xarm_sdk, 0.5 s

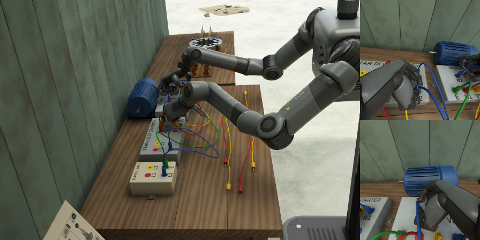R 715 -227 87, 4 65 -76, 97 -22 -14, 4, tips 17 32 107, 25 61 109, 6 44 75, -13 40 67. L 659 -61 84, -3 -69 -72, -95 -20 23, 0, tips 7 -38 106, 24 -51 109, 6 -45 63, -14 -43 56. Base. Camera 405 1353 814, 15 -87 -47, -99 -12 -10
right.set_servo_cartesian([715.2, -227.3, 87.2, -169.8, -39.2, 70.7])
right.set_gripper_position(38)
right.move_thumb(17.3, 31.5, 107.3)
right.move_index(25.2, 61.1, 108.9)
right.move_middle(5.6, 43.5, 74.6)
right.move_ring(-13.1, 39.9, 66.6)
left.set_servo_cartesian([659.1, -61.1, 83.8, 162.2, -40.9, -66.3])
left.set_gripper_position(0)
left.move_thumb(7.3, -37.9, 105.6)
left.move_index(24.3, -51.4, 108.9)
left.move_middle(5.6, -45.2, 63.1)
left.move_ring(-13.5, -42.7, 56.3)
base.move(0.0, 0.0, 0.0)

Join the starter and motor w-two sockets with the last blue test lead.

right.set_servo_cartesian([715.2, -227.1, 87.5, -169.8, -39.2, 70.8])
right.set_gripper_position(37)
right.move_thumb(16.9, 31.4, 107.8)
right.move_index(25.6, 61.1, 108.9)
right.move_middle(5.6, 43.6, 74.5)
right.move_ring(-13.2, 40.1, 65.9)
left.set_servo_cartesian([659.2, -60.6, 88.5, 162.0, -41.0, -66.1])
left.move_thumb(18.6, -49.3, 101.6)
left.move_index(23.3, -40.3, 102.0)
left.move_middle(5.6, -45.2, 62.0)
left.move_ring(-13.6, -43.7, 55.3)
